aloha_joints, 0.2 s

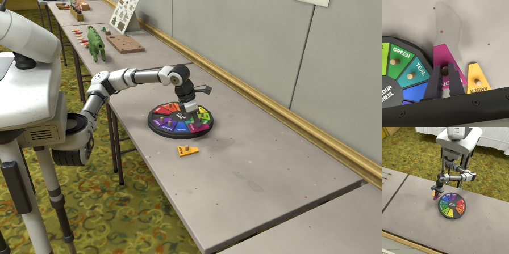R joints -72 102 67 114 82 89 -39, 716 88 95, 36 -4 -93, -11 -99 0, 12. Torso joints 462. Base. Camera 361 -884 715, 27 81 -53, 95 -29 4
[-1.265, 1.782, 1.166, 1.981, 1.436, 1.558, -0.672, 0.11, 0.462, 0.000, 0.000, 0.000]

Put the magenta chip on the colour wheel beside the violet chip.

[-1.409, 1.730, 1.123, 2.010, 1.406, 1.583, -0.512, 0.00, 0.462, 0.000, 0.000, 0.000]
